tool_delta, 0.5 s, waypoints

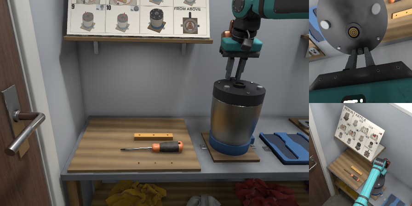R 266 208 707, 0 99 17, -100 0 -3, 22. Base. Camera 451, 1 41 91, 100 -3 0

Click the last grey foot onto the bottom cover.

R500499502500500500484
